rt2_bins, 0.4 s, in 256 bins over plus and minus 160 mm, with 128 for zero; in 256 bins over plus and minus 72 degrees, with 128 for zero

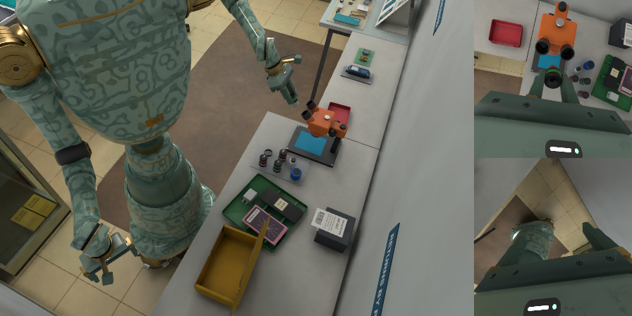R 365 -303 132, 0 0 -100, 0 -100 0, 110. L 243 493 223, 53 25 -81, 44 -90 1, 29. Base. Camera 813 -228 1093, -45 37 -81, 62 79 1

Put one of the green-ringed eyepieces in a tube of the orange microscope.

0 128 128 128 128 128 128 0 134 152 134 134 116 128 210 128 128 128
